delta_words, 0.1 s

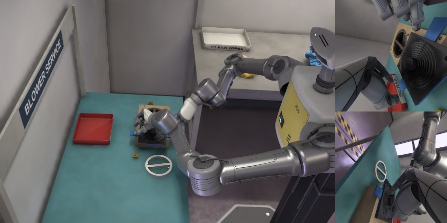R 89 1050 1123, -63 77 15, -28 -5 -96, 19, tips 14 26 134, 17 75 135, 7 47 73, -11 45 65. L -76 1053 1092, -65 76 2, 2 5 -100, 20, tips 14 -25 134, 16 -76 135, 7 -47 73, -11 -45 64. Base. Camera 1162, 4 65 76, 100 -6 0

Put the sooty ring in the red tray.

R left 12 up 2 away 30 tipaway 1 cw 14 open 1t500500500i500500500m500500506r500499506 L right 24 up 6 near 25 ccw 1 open 1t500500500m500500503r500501506 B500500500
